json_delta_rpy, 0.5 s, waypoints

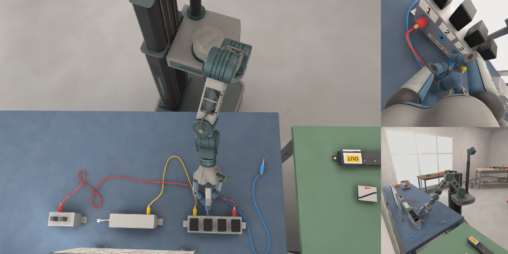R 280 -628 36, 27 -74 -61, -94 -34 0, 0, tips 0 0 158, 30 0 159, 0 13 158, 24 0 99. Base. Camera 307 -721 1292, -15 27 -95, 94 35 -5

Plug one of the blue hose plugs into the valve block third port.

{"arm": {"position": {"x": -1.1, "y": -1.3, "z": -1.0}, "rotation": {"roll": 0.5, "pitch": 0.2, "yaw": -0.2}, "thumb": {"thumb_x": 0.0, "thumb_y": 4.6, "thumb_z": -2.5}, "index": {"index_x": -3.3, "index_y": 0.0, "index_z": -2.0}, "middle": {"middle_x": 0.0, "middle_y": -8.7, "middle_z": -4.3}, "ring": {"ring_x": 0.0, "ring_y": 0.0, "ring_z": 0.8}}, "base": {"forward": -0.1, "left": 0.0, "turn_left": 0.0}}
